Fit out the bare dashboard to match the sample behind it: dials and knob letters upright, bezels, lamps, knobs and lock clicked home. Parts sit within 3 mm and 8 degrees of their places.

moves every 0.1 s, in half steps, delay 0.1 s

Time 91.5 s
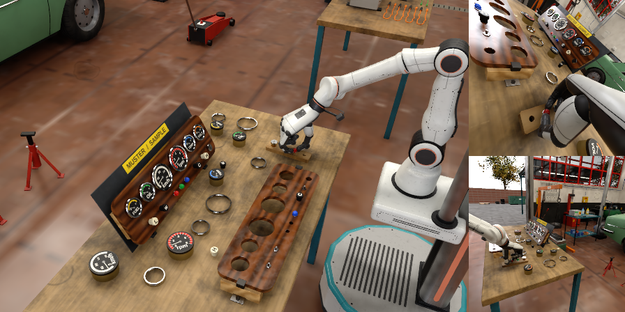C539 R569771600500600500404500470002t524549655i526583657m509562605r486557594l469556584e681656578

Rt501504498i501493497m500499495r500500496l501501496
R502494500t501505498r500500496
R502482500t500507498i501493497m500500495r500500496l501501496
R502472500t500505498i501495498m500500495r500500496l501501497
R500470502t500503499i500497499r500500496l500501497
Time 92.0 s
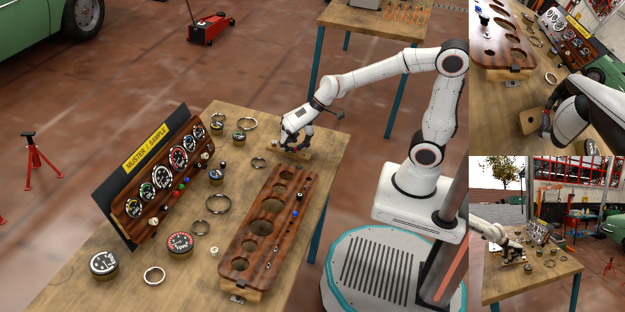C539 R570768600500600500404500470002t524548655i526581657m509561598r486557588l470557579e683655578

R500476502m500500496r500501496l500500497
Rm500501497l500500497
Rm500502498r499502498l500500499
hold
R500498500
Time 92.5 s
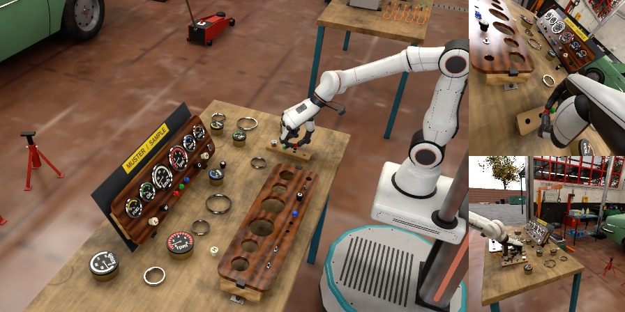C539 R569765600500600500404500470003t524548655i526582657m509563594r486559584l469558576e684655577

hold
hold
R500478490
R499458476500502500500
R494458446502508500500t501504498i501496498
R487470419502514500500m500500499r500501499l501500499
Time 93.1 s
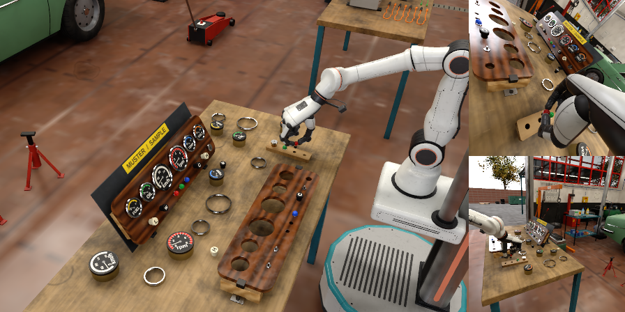C539 R569759594500600500404500473003t524548655i526582657m509563594r486559584l469558576e689655575

R484480403500516500500i501495498m500500498r500502497l501501498
R485484401500516500500t501505498i501494497m500501497r500501497l500501497
R486486403500516502500t501506498m500501497r500501497
R486484403498514502500t501507497i501493497r500501498
R487484407497514503500
